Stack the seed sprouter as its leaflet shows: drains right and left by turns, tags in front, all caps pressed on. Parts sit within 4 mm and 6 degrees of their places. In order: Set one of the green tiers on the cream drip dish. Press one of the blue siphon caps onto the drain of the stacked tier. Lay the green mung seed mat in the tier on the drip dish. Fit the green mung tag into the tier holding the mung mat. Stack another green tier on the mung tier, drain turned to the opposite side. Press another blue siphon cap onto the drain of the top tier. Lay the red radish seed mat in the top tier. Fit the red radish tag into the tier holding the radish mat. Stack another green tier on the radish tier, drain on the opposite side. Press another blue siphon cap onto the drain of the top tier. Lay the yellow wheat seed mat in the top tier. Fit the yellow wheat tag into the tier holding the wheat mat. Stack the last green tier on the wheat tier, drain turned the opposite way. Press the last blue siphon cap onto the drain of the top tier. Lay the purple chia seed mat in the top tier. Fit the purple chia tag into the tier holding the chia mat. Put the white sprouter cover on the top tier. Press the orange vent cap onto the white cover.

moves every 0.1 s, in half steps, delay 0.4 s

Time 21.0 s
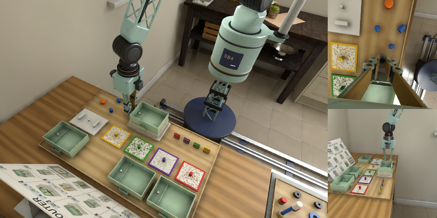C547 R474684416500600500547500588016e524499457

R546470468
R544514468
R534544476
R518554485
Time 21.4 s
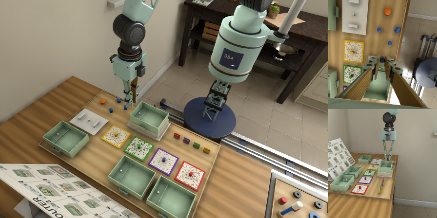C547 R476666415499600499547501588016e532485461

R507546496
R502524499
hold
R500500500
